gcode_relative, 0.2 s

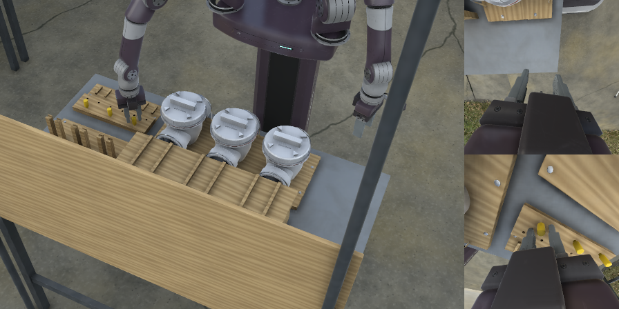R 419 -375 50, -1 0 -100, 65 -76 -1, 29. L 319 393 250, 1 0 -100, -97 23 -1, 51. Base. Camera 1640 502 1559, -61 -25 -76, -41 91 3

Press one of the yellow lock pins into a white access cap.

T1 G91 G1 X0.0 Y0.0 Z0.0 A0.0 B0.0 C0.0 S0.0
